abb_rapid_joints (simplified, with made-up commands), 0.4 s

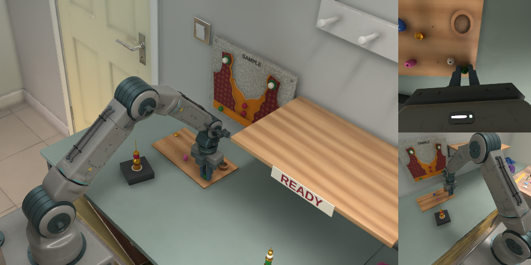R joints 4 44 1 91 -2 45 -7, 626 -35 888, 1 -1 -100, 9 -100 1, 16. Torso joints 534. Base. Camera -308 -917 2101, 56 55 -62, 73 -68 4
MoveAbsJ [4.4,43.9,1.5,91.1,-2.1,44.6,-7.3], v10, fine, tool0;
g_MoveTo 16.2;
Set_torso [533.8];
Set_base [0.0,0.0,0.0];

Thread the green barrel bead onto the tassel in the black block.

MoveAbsJ [2.7,37.2,1.3,93.3,-1.7,49.0,-5.0], v150, fine, tool0;
g_MoveTo 0.3;
